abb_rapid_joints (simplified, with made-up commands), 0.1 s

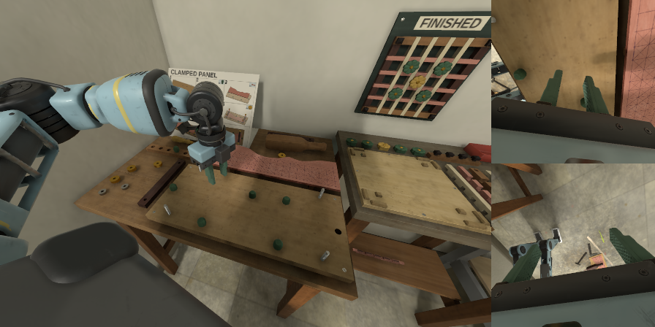R joints 157 83 -105 124 105 -103 42, 379 -399 955, 0 1 -100, 1 -100 -1, 110. L joints 137 57 -99 115 -81 90 -44, 468 268 891, -1 -1 -100, 98 -21 -1, 35. Torso joints 319. Base. Head 29 41. Camera 216 40 1227, 66 36 -66, 48 -88 0
T_ROB_R: MoveAbsJ [157.2,83.1,-104.9,124.3,104.5,-103.2,41.8], v10, fine, tool0;
T_ROB_R: g_MoveTo 110.0;
T_ROB_L: MoveAbsJ [136.8,56.7,-98.7,115.2,-81.2,89.5,-44.4], v10, fine, tool0;
T_ROB_L: g_MoveTo 34.5;
Set_torso [318.9];
Set_base [0.0,0.0,0.0];
Set_head [28.5,41.3];

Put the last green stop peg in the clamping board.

T_ROB_R: MoveAbsJ [157.1,83.1,-105.0,124.3,104.4,-103.0,41.7], v10, fine, tool0;
T_ROB_L: MoveAbsJ [135.9,61.1,-98.4,110.1,-82.6,91.0,-53.7], v300, fine, tool0;
Set_torso [319.9];
Set_base [0.0,0.1,0.0];
